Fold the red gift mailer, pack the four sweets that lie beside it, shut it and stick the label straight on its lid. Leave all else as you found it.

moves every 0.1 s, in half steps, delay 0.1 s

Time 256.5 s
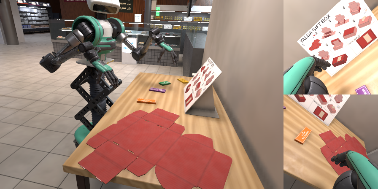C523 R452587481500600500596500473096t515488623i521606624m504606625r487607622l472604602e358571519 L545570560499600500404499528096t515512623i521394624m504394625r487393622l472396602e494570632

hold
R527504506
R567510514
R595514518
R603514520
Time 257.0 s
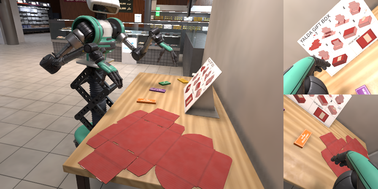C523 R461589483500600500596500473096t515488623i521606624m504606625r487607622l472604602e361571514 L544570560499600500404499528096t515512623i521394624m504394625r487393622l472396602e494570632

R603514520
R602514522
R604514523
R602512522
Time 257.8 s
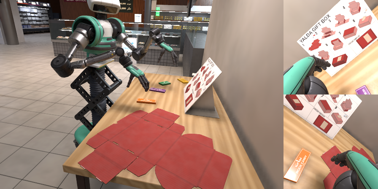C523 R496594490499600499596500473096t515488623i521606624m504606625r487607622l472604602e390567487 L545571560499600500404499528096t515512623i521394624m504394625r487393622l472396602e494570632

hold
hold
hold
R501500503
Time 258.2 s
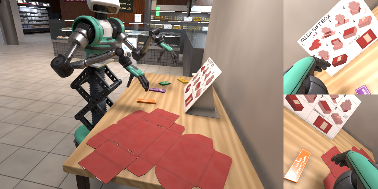C523 R496594490500600499596500473096t515488623i521606624m504606625r487607622l472604602e390567488 L545571560499600500404499528096t515512623i521394624m504394625r487393622l472396602e494570632

R501498503
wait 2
R500500500
B500499500
R500500500 B500496500
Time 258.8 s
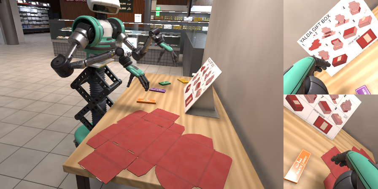C523 R496594490500600499596500473096t515488623i521606624m504606625r487607622l472604602e390567488 L545571560499600500404499528096t515512623i521394624m504394625r487393622l472396602e494570632

B499491501
B499486501
L497498496 B499482502
B499478502
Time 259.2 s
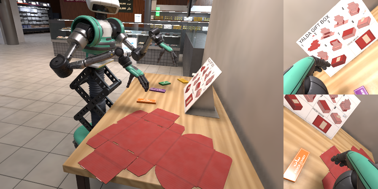C523 R495593488500600499596500473096t515488623i521606624m504606625r487607622l472604602e389567484 L544571558499600500404499528096t515512623i521394624m504394625r487393622l472396602e492570628

B499474503
B498470503
B498466503
B498462503
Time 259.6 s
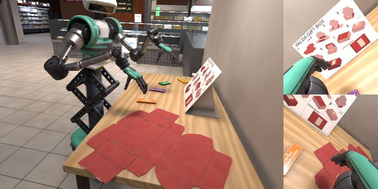C523 R492594478500600499596500474096t515488623i521606624m504606625r487607622l472604602e387567474 L541570548499600500404499527096t515512623i521394624m504394625r487393622l472396602e489570619

B498458504
B497455504
B497452504
B497450504
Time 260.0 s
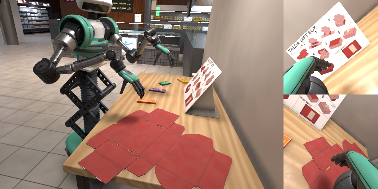C523 R488594462500600499597500475096t515488623i521606624m504606625r487607622l472604602e382567457 L535570533499600500404499526096t515512623i521394624m504394625r487393622l472396602e483570603

B497448505
B497446505
B497444505
B497442505
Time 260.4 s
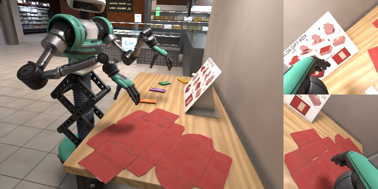C523 R482594442500600499597500476096t515488623i521606624m504606625r487607622l472604602e377567436 L529570514499600500403499525096t515512623i521394624m504394625r487393622l472396602e475570583

B497441506
B497441506
B497441505
B497440505
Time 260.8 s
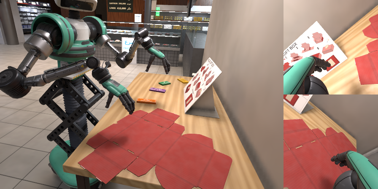C523 R477594419500600500597500478096t515488623i521606624m504606625r487607622l472604602e371567412 L522570492499600500403499524096t515512623i521394624m504394625r487393622l472396602e467570561

B497440506
B497441506
B497443505
B497445505
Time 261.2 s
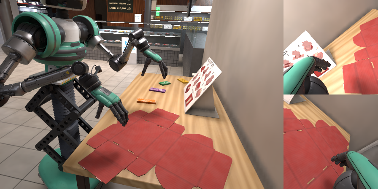C523 R471594396500600500598500479096t515488623i521606624m504606625r487607622l472604602e366567387 L515570470499600500402499522096t515512623i521394624m504394625r487393622l472396602e460570537

B497446505
B497448504
B497450504
B497453504
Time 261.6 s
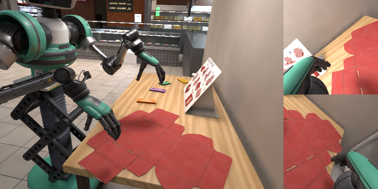C523 R467594376500600499598500481096t515488623i521606624m504606625r487607622l472604602e362567364 L510570449499600500402499521096t515512623i521394624m504394625r487393622l472396602e453570516

B498456504
B498460504
B498463504
B498466503
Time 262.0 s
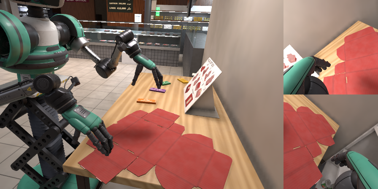C523 R463594358500600500598500482096t515488623i521606624m504606625r487607622l472604602e358567346 L505570432499600500402499519096t515512623i521394624m504394625r487393622l472396602e448570499

B498470502
B498474502
B499479502
B499483502
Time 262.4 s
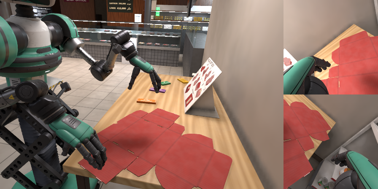C523 R460594346500600500598500482096t515488623i521606624m504606625r487607622l472604602e356567333 L502570420499600500402499519096t515512623i521394624m504394625r487393622l472396602e444570487

B499488501
B500492501
hold
hold
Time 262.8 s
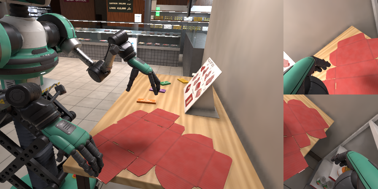C523 R460594341500600500599500483096t515488623i521606624m504606625r487607622l472604602e355567328 L501570416499600500402499518096t515512623i521394624m504394625r487393622l472396602e443570481

hold
hold
hold
hold
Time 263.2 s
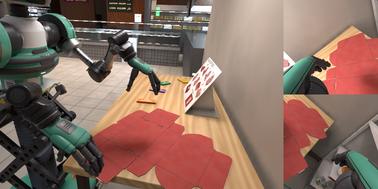C523 R460594341500600499599500483096t515488623i521606624m504606625r487607622l472604602e355567327 L501570416499600500402499518096t515512623i521394624m504394625r487393622l472396602e443570481

E506501
E527504
E559508
E594513
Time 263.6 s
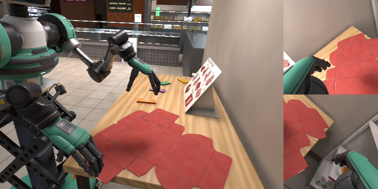C523 R460594341500600499599500483096t515488623i521606624m504606625r487607622l472604602e355567327 L501570416499600500402499518096t515512623i521394624m504394625r487393622l472396602e443570481

E621517
E636520
E636520
E620517
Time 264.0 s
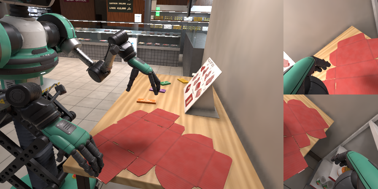C523 R460594341500600499599500483096t515488623i521606624m504606625r487607622l472604602e355567327 L501570416499600500402499518096t515512623i521394624m504394625r487393622l472396602e443570481

E591513
E554508
hold
hold
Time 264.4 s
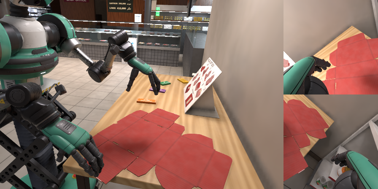C523 R460594341500600499599500483096t515488623i521606624m504606625r487607622l472604602e355567327 L501570416499600500402499518096t515512623i521394624m504394625r487393622l472396602e443570481

hold
hold
hold
hold
L540526521496510488500t500497501i500503501m500503500r500503500l500502501e511498558
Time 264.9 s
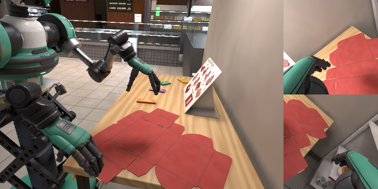C523 R460594341500600499599500483096t515488623i521606624m504606625r487607622l472604602e355567327 L501570416499600500402499518096t515512623i521394624m504394625r487393622l472396602e443570481

L581554543492518478500t500492501i500508501m500509500r500509500l500506503e512500604
L599568556488522476500t500488501i500511501m500512500r500512500l500508504e496510602
R508502506500500498500t500502501i500498501m500497500r500497500l500498501 L599570556488524474500t500488500i500512500m500512500r500512500e481518578
R544518523498500490500t500508501i500492501m500492500r500492500l500494503 L599568554488524472500t500489500i500511500m500512500r500512500l500505502e479516564
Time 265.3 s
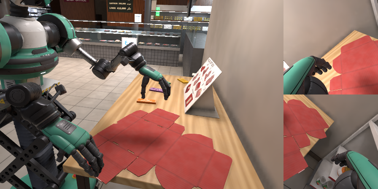C523 R460594341500600499599500483096t515488623i521606624m504606625r487607622l472604602e355567327 L518581424513599493406514530082t515502625i521405626m504404625r488404622l472403606e444571496

R583534543496500480500t500511501i500489501m500488500r500488500l500492504 L597568552488522472500t500488500i500511500m500512500r500512500l501507503
R605542552496502474500t500513500i500488500m500488500r500488500 L599570552488522474500t500487500i500511500m500512500r500512500l501512503
R607544556496502472500t500512500i500489500m500488500r500488500l501495502 L599570552488522474500t500488500i500511500m500512500r500512500l500515502
R595538552496500474500t500512500i500488500m500488500r500488500l501493503 L587560549490520476500t500490500i500512500m500512500r500512500l500512500
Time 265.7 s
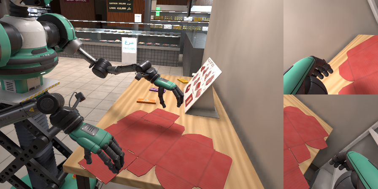C523 R478601350514599497597486482075t515502624i521592625m504592625r488592622l472596606e365574331 L539596434529594482417534544052t515487624i521419626m504420625r488419622l473414610e441573507

R579532545498500478500t500514500i500488500m500488500r500488500l500488503 L573552543490516478500t500491500i500505500m500505500r500505500l500509499
R569532537498500480500t500513500i500489500m500488500r500488500l500485502 L563546537492514480500t500498500i500505500m500504500r500504500l500503500
R546550525498500486500t500510500i500488500m500488500r500488500l500488500 L544560527494510486500t500497500m500502500l500504500e516488476
R526564514498500492500t500508500i500495500m500495500r500495500l500491499 L526568518496504492500t500498499i500504499
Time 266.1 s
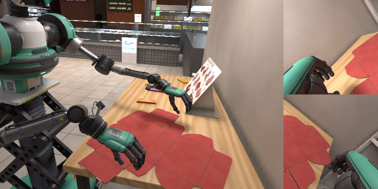C523 R495608358528596495594472483044t515518624i521577626m504577625r488577622l473580610e376583342 L554606442539588472428548550035t515478625i521428626m504428625r488428622l473425609e444568508

R508558506t500502500i500495500m500495500r500496500l500496500 L510562506t501490498i500506499m500504499
R500540500t500502500r500498500l500496500 L504538504t500499500i501500500m500501500
R498528500t500502500i500497500m500498500 L500528502i500498501
R500524500t501510498i500494499m500497499 L498524500
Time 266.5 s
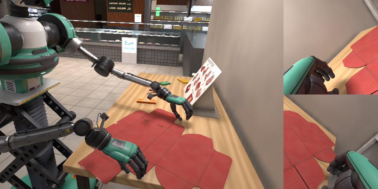C523 R497619359530595494594470483033t515522624i521570626m504570625r488571622l472574609e376586347 L556618443540587471430550550027t516473624i521432625m504431625r488429622l473427609e445568502

R500514500t500501500i500499500m500499500 L500516500m500499500
R498510500i500502500m500501500
Rt499494501m500501500
Rt499493501 Lt500501500
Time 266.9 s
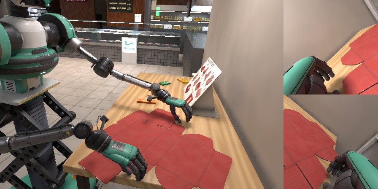C523 R497621359531595494594469483026t515529623i521569625m504570625r488571622l472573609e376586348 L556620443541587471430550550030t515476624i521430626m504430625r488429622l473427609e445569499

Rt499492502 L500502500
Rt499491502 L500506500
Rt499490502 L500512500
Rt499489502 Lt499502501
L500510498t499504501
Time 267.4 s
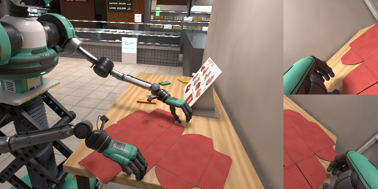C523 R497620360531595494593469483027t515528624i521570625m504570625r488571622l472573609e376587348 L556621443541586471430550550029t516474624i521430626m504430625r488429622l473427609e445569498

Rt499488501
Rt499488501 Lt499506501
R498510500t499488501 L498508498
R490508510t499488501 L492506500t498507501
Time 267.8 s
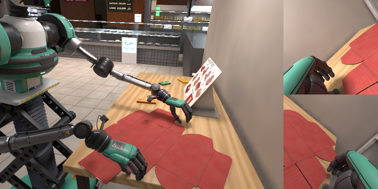C523 R497620360531595494593469483029t515526624i521570625m504570625r488571622l472573609e376587348 L556621443541587471430550550028t516473624i521430626m504430625r488429622l473427609e445569498

R482506518 L482504500t499508501
R484506518500496500500t500488501 L476502502
R490506514500490500500 L470502502500500500500t500510502
R494508512500486502500t501490502 L462504511500494500500
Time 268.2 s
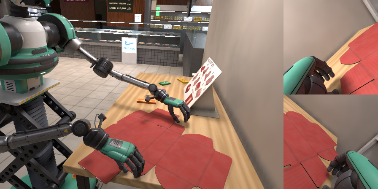C523 R495620362531595495594468485032t513522624i521570625m504570625r488571622l472573609e374587348 L553621444541587471430550550029t514474624i521430626m504430625r488429622l473427609e443570503

R496508510502486502500t502491502 L454504519500490500500t500509501e455534549
R498508510502486500500 L450504525500488500500t501509501e441546535
R496510510500484500500t504492501 L450506527500486502500e432552519
R496510512500484502500t505492501 L450506529500484502500
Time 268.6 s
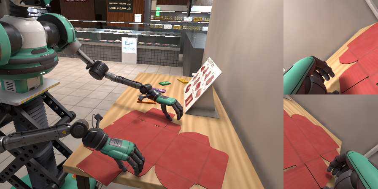C523 R494620364532595498595468495033t512522625i521570625m504570625r488571622l472573609e374585344 L544620448543586474426550545031t514477625i521430626m504430625r488429622l473427609e435577511

R498510512502486502500t506493501 L452508529500484500500
R498510512502486500500t506493501 L452508529500484500500t501507501
R496510512502484500500t507494501 L452508529500486502500
R498510512502484500500 L452508529500486502500
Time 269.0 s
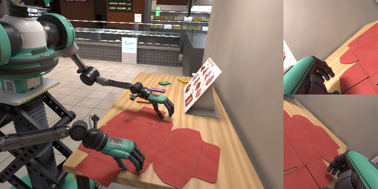C523 R494620366531595501595469506033t512522625i521570625m504570625r488571622l472573609e374582340 L534620454546586479422550536032t514477625i521430626m504430625r488429622l473427609e420587512

R498510512502486502500t508495500 L452508529500484500500
R496510512500486502500 L450508529500484500500t501507500
R498510512500486500500t508496500 L450508529500484502500
R498508512502486500500 L452506527500486502500
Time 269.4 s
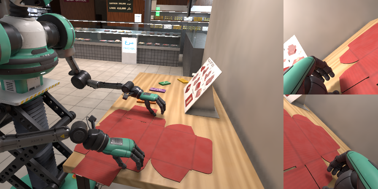C523 R494620368530595504594469516034t515521624i521570625m504570625r488571622l472573609e376578336 L524620460548586484418551528031t515476624i521430626m504430625r488429622l473427609e406593511

R498504512502486500500t506497501 L452506527500486500500
R502484504t506498501 L452506529502484500500e438508491
R506464498t504499501 L456504527500484502500t501506501e448504501
R508466496t499502500 L476482520
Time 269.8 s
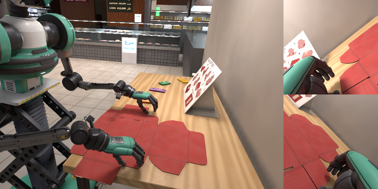C523 R494618369530595507592469523036t520519625i521570625m504570625r488571622l472573609e377575333 L514620466549586489416550519032t516477624i521430626m504430625r488429622l473427609e393596509

Rt495504499 L498462510t500505501
Rt495504499 L506466504t500499500
R500500500 Lt499495499
L500498500t499495499
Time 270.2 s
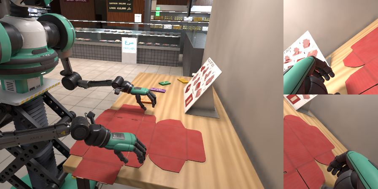C523 R495615369530595507592469523032t516523624i521570625m504570625r488571622l472573609e378574332 L513615468549587490415550517036t516481625i521430626m504430625r488429622l473427609e391596510

hold
Lt500498500
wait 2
R498500498
hold
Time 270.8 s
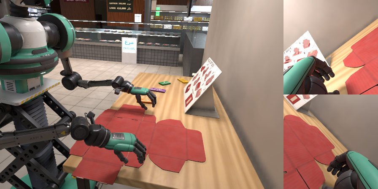C523 R494615369530595507592469523032t515523624i521570625m504570625r488571622l472573609e378574332 L513615468549587490415550517031t515476624i521430626m504430625r488429622l473427609e391596511

hold
hold
R500494500 L500494500
R500478500e498484504 L500478500500500498500e496484486
R500462500e496470510 L500462500e492468480
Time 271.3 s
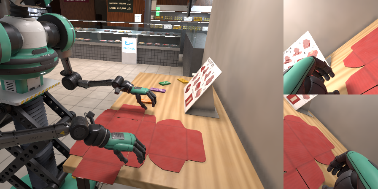C523 R494614369530595507592469523032t515523624i521570625m504570625r488571622l472573609e377573332 L513614468549587490415550517031t515476624i521430626m504430625r488429622l473427609e392596511

R500456500e496462512 L500458500e494456482
R498472500e498470510 L498472502e496464486
Re498484508 Le496480488
R500502502
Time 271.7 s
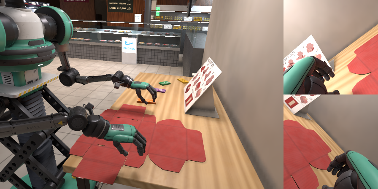C523 R494606369530595507592469523032t515523624i521570625m504570625r488571622l472573609e377567334 L513606468550586490415551517031t515476624i521430626m504430625r488429622l473427609e390588507

L500504498502500502500
R500498500
L500496500500500500500
R498498500t500499500i500502500m500502500r500502500l500502500
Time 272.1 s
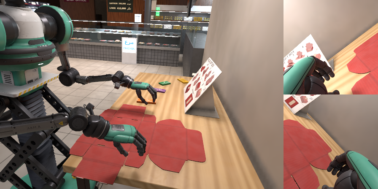C523 R494607369530595507592469523032t515523624i521570625m504570625r488571622l472573609e377566334 L513607468549587491415550517031t515476624i521430626m504430625r488429622l473427609e390588506

R470502524502500496500t500498500m500503500 L488498484504518504500
R429506557504500488500r500502500l500502500 L469502460512542508500
R401508582504500484500 L457504449516558512500
R395508588504500482500 L451504445518562514500
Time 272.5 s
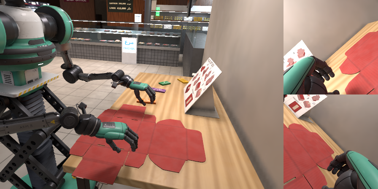C523 R485608377535593509591464522036t515521624i521572625m504573625r488573622l472575609e370568335 L509607463544589487418545536031t515476624i521430626m504430625r488429622l473427609e393586514

R397508586504500482500 L453506445518562516500
R399510584504502482500 L453508445518562516500
R399510584504502484500 L455506447516564516500e573454533
R397510584504500484500 L455504445516564516500
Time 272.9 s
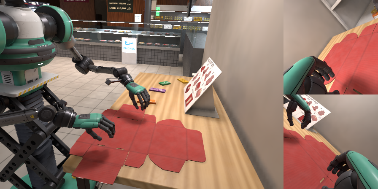C523 R464609395547587511585451520036t515521624i521572625m504573625r488573622l472575609e346575348 L498609451527595484440530574031t515476624i521430626m504430625r488429622l473427609e407575532

R397510584504500482500 L455504443516562516500
R397512584504502482500 L455504443518562516500
R415524569504500488500 L453504441518564516500
R441540545502500492500 L455504441516562514500
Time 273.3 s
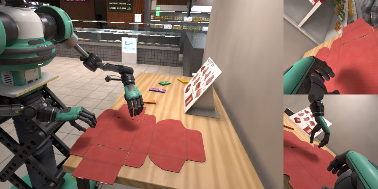C523 R443611413558580513578441518036t515521624i521572625m504573625r488573622l472575609e320571372 L488610439510599488477514596031t515476624i521430626m504430625r488429622l473427609e420569530

R464556525 L467522451512548512500
R476564510 L480544468508530508500
R486548504 L490552486504514504500
R494522502 L496544498
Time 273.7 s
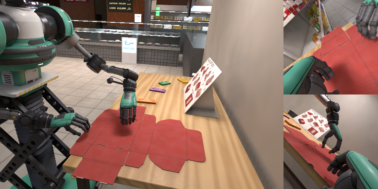C523 R436623417560579514577439518036t515521624i521572625m504573625r488573622l472575609e313567385 L481617431500600495506505600031t515476624i521430626m504430625r488429622l473427609e429569519

L500534502
L500528500
L500520498
hold
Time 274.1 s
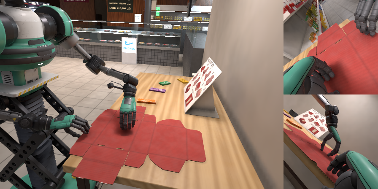C523 R435624417560579514577438518036t515521624i521572625m504573625r488573622l472575609e314567386 L481622430500600494507506600032t516477624i521430626m504430625r488429622l473427609e429570517

L498520502t499499500
hold
Lt498499501
Lt498499501
hold
R504500498
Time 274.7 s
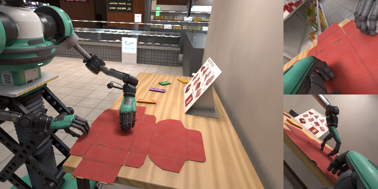C523 R435624417560579514577438518036t515521624i521572625m504573625r488573622l472575609e314567386 L481622430501600495506504600032t516477624i521430626m504430625r488429622l473427609e429570516

R506500498
hold
Lt498499500
hold
R506500498 Lt498498500
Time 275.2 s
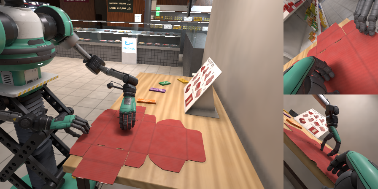C523 R435624417560579514577438518036t515521624i521572625m504573625r488573622l472575609e314568386 L481622430501600496506504600032t516477624i521430626m504430625r488429622l473427609e429570516

R522498496
R536498491 Lt497498501
R542500491
R538492491t500501500i500499500r500499500l500499500
